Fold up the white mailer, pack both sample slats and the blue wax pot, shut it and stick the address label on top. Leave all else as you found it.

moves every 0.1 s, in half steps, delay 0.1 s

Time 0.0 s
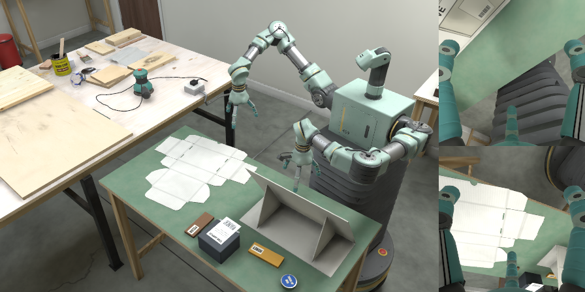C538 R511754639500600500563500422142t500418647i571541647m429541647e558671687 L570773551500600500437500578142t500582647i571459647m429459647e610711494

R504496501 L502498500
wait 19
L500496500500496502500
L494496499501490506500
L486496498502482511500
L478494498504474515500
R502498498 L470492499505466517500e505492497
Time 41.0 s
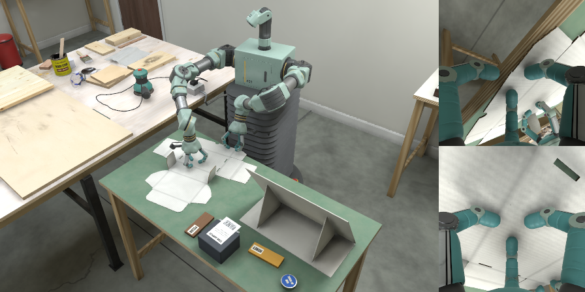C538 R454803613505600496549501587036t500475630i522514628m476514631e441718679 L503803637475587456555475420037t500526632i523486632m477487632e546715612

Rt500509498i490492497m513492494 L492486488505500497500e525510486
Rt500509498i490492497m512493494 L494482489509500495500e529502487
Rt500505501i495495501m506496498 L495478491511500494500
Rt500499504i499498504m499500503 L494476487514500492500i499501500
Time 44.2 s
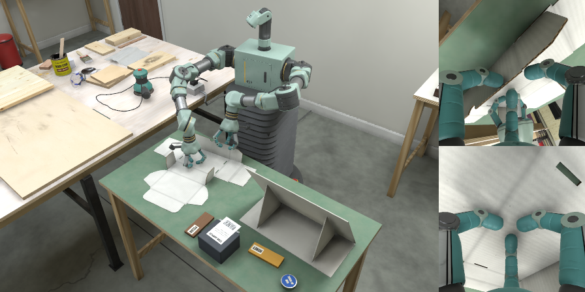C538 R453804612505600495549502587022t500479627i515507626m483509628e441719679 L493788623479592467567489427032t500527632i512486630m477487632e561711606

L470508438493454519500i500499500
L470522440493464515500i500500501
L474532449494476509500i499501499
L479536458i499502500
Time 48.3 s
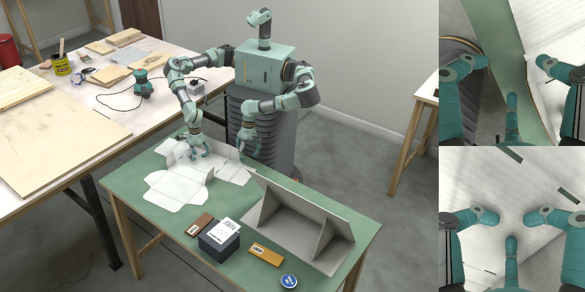C538 R457803625500600492552507585036t500474632i523511629m477512631e434711687 L517794617489598482457479412074t500545646i539477646m461477647e581706602

Ri502507509
Rt500499501i502507509m500504505 L498498498
Ri502508509 L497500495
Ri502508510m499504505
Ri502509510m499504505 L496500497
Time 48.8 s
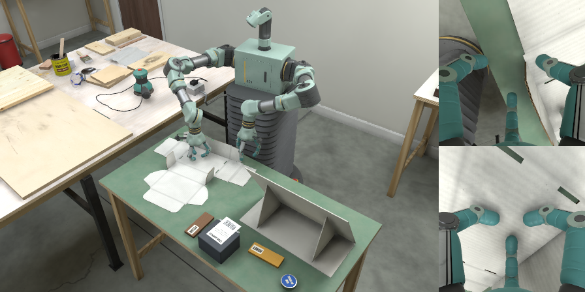C538 R457803625500600492552507585036t500473633i523512631m477513632e434711687 L516794616489598482457479412074t500545646i539477646m461477647e581706602

hold
Rt500500499m499504504
Ri503509509
R503536505i503510509 L500496500t500498499i497502497m502501499
R502516500i504510509m499505504 L500464500t500492493i490506487m509505489
R501492496500502498500 L498426502500496500500t500488489i489507487m510506488
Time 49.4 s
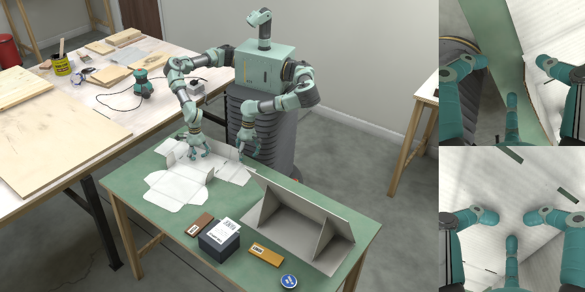C538 R457802625500600492552507585036t500473632i522512632m477513633e434711687 L516794616489598482457479412073t500545646i538478646m461478646e581706602

R500482488i505510509 L487412504501484504500t500488488i490506490m510506488
R499480484498502498500 L478430510503470509500t500490492i497502496m508505494
R497486479499502496500i504506504m500497498 L469458517504456513500i497502499m503502497e479486506
R494492477501500496500i502503500m500496496 L462476520504446515500i497502500m503502499
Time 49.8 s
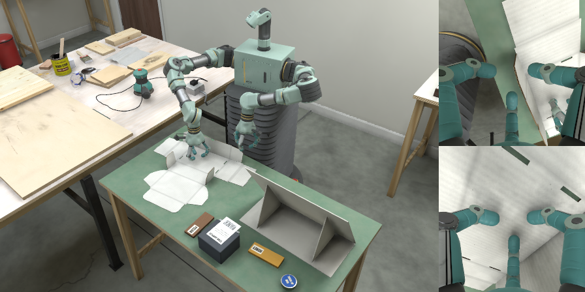C538 R457800623501600493553506585042t500473632i524519639m476518637e435709687 L514782616488598482464479409045t500531634i526485633m473485633e583699604

R492496474i499501498 L458486519505440517500t500499501i498501499m502501499
R492498474503500496500i498493494m500498498 L458490519505440517500t500501502i489506495m511506495
R492500474i497492494 L460492520505440519500t500503501i499501500m501501500
R492500474503500496500i498493495 L462492522505440517500t500499499
